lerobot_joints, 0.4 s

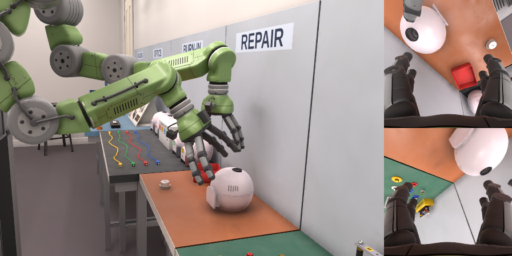R joints -11 -37 52 98 130 100 116, 479 -209 160, 52 -24 -82, 68 69 23, 126, tips 18 -74 147, 18 74 147, -18 74 147, -18 -74 147. L joints -29 13 57 34 130 132 121, 532 -49 172, 1 3 -100, -77 64 1, 126, tips 18 74 147, 18 -74 147, -18 -74 147, -18 74 147. Torso joints 783. Base. Camera 191 -974 402, 27 94 -19, 96 -27 2
{"right_j1.pos": -10.6, "right_j2.pos": -37.5, "right_j3.pos": 51.8, "right_j4.pos": 98.3, "right_j5.pos": 129.7, "right_j6.pos": 99.7, "right_j7.pos": 115.7, "right_grip.pos": 100, "right_thumb_x.pos": 18.4, "right_thumb_y.pos": -73.9, "right_thumb_z.pos": 146.7, "right_index_x.pos": 18.4, "right_index_y.pos": 73.8, "right_index_z.pos": 146.7, "right_middle_x.pos": -18.4, "right_middle_y.pos": 73.8, "right_middle_z.pos": 146.7, "right_ring_x.pos": -18.4, "right_ring_y.pos": -73.7, "right_ring_z.pos": 146.7, "left_j1.pos": -29.5, "left_j2.pos": 13.2, "left_j3.pos": 56.9, "left_j4.pos": 34.4, "left_j5.pos": 129.9, "left_j6.pos": 132.0, "left_j7.pos": 121.1, "left_grip.pos": 100, "left_thumb_x.pos": 18.4, "left_thumb_y.pos": 74.0, "left_thumb_z.pos": 146.6, "left_index_x.pos": 18.4, "left_index_y.pos": -74.1, "left_index_z.pos": 146.5, "left_middle_x.pos": -18.4, "left_middle_y.pos": -74.1, "left_middle_z.pos": 146.5, "left_ring_x.pos": -18.4, "left_ring_y.pos": 74.1, "left_ring_z.pos": 146.5, "t1.pos": 783.3, "forward.pos": 0.0, "left.pos": 0.0, "turn_left.pos": 0.0}

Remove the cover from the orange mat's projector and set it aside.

{"right_j1.pos": -18.2, "right_j2.pos": -42.4, "right_j3.pos": 36.6, "right_j4.pos": 102.5, "right_j5.pos": 138.5, "right_j6.pos": 62.1, "right_j7.pos": 115.3, "right_grip.pos": 100, "right_thumb_x.pos": 18.4, "right_thumb_y.pos": -73.8, "right_thumb_z.pos": 146.7, "right_index_x.pos": 18.4, "right_index_y.pos": 73.6, "right_index_z.pos": 146.7, "right_middle_x.pos": -18.4, "right_middle_y.pos": 73.6, "right_middle_z.pos": 146.7, "right_ring_x.pos": -18.4, "right_ring_y.pos": -73.6, "right_ring_z.pos": 146.7, "left_j1.pos": -33.8, "left_j2.pos": 25.5, "left_j3.pos": 46.1, "left_j4.pos": 27.9, "left_j5.pos": 136.0, "left_j6.pos": 119.1, "left_j7.pos": 100.6, "left_grip.pos": 100, "left_thumb_x.pos": 18.4, "left_thumb_y.pos": 74.0, "left_thumb_z.pos": 146.6, "left_index_x.pos": 18.4, "left_index_y.pos": -74.1, "left_index_z.pos": 146.5, "left_middle_x.pos": -18.4, "left_middle_y.pos": -74.1, "left_middle_z.pos": 146.5, "left_ring_x.pos": -18.4, "left_ring_y.pos": 74.1, "left_ring_z.pos": 146.5, "t1.pos": 783.3, "forward.pos": -0.1, "left.pos": -0.2, "turn_left.pos": 0.0}
